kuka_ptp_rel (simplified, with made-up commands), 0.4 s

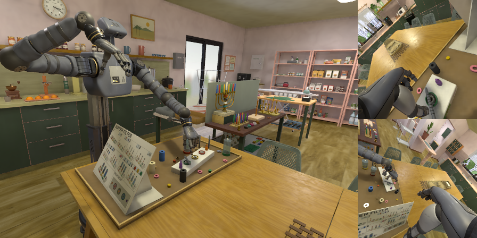R joints 103 76 -68 117 100 -83 14, 446 -297 1324, 0 0 -100, 87 50 0, 96, tips 15 -12 123, 21 106 124, 4 106 125, -13 107 122, -28 104 102. L joints 46 13 -55 63 41 -49 5, 644 31 896, 0 -3 -100, -83 55 -2, 49, tips 15 -3 125, 15 -90 125, 6 -43 74, -10 -40 66, -21 -39 60. Torso joints 838. Base. Camera 1123 -863 1361, -50 82 -27, 85 53 3

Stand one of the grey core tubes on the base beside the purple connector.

L: PTP_REL {A1 -5.81, A2 0.84, A3 4.24, A4 5.64, A5 -12.20, A6 0.03, A7 18.20}
L: GRIP(22.9)
L: SET_thumb({thumb_x 0.0, thumb_y -15.2, thumb_z 0.3})
L: SET_index({index_x 0.3, index_y 17.3, index_z 0.2})
